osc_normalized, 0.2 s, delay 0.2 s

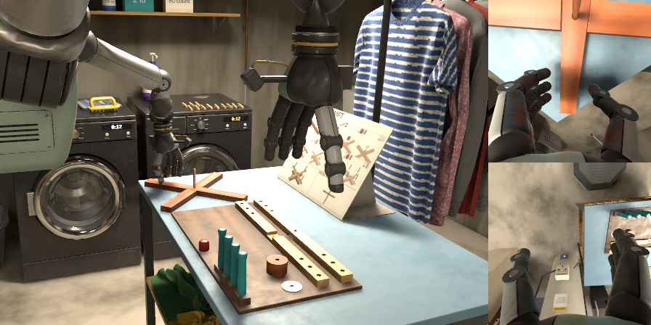R 415 -335 379, 0 0 -100, 0 100 0, 126, tips 0 -75 145, 23 74 147, 0 74 147, -23 74 147. L 453 653 47, 7 -2 -100, -71 -71 -3, 59, tips 0 39 145, 23 -38 147, 0 -37 147, -23 -38 147. Base. Camera 82 -922 580, 36 89 -29, 93 -37 2

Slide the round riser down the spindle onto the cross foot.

[-0.003, 0.000, 0.001, 0.000, 0.000, 0.000, -1.00, 0.000, 0.000, 0.000, 0.000, 0.000, 0.000, 0.000, 0.000, 0.000, 0.000, 0.000, 0.000, 0.029, -0.185, 0.102, 0.007, 0.006, -0.162, 0.04, 0.000, 0.000, 0.000, 0.000, 0.000, 0.000, 0.000, 0.000, 0.000, 0.000, 0.000, 0.000, 0.000, 0.000, 0.000]
